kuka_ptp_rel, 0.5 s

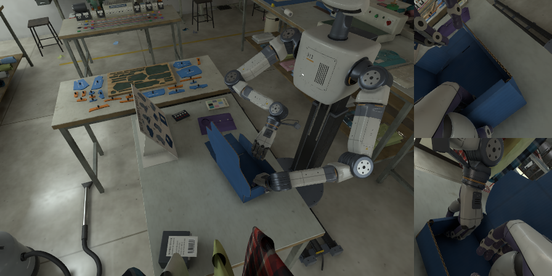R joints 57 17 -90 113 12 -79 68, 456 74 913, 19 -1 -98, 87 47 16, 27, tips 15 25 124, 21 67 125, 4 68 125, -13 68 121, -27 71 109. L joints 31 27 -33 76 70 -85 -78, 520 181 805, 1 7 -100, 14 99 7, 3, tips 16 -40 122, 19 -58 125, 5 -58 124, -12 -57 121, -26 -56 109. Torso joints 761. Base. Camera 1050 594 1799, -35 -61 -71, -85 52 -4

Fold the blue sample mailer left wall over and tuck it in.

R: PTP_REL {A1 -6.46, A2 -17.78, A3 1.59, A4 -15.45, A5 -7.77, A6 -12.31, A7 15.82}
R: GRIP(28.2)
L: PTP_REL {A1 0.03, A2 0.03, A3 0.02, A4 0.07, A5 0.04, A6 -0.07, A7 0.06}
L: GRIP(0.0)
